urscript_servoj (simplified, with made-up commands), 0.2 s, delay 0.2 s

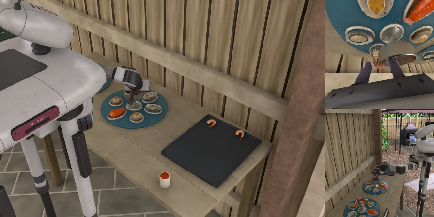R joints -72 103 96 135 129 78 75, 715 94 115, 62 28 -73, -50 86 -10, 49. Torso joints 661. Base. Camera -340 -847 1051, 64 49 -60, 61 -79 0
servoj([-1.2595, 1.7974, 1.6766, 2.3626, 2.2522, 1.3580, 1.3127])
rq_move(141)
set_torso([0.661])
set_base([0.000, 0.000, 0.0000])

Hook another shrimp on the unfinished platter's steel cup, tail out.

servoj([-1.2414, 1.8435, 1.5891, 2.3475, 2.1397, 1.3710, 1.3459])
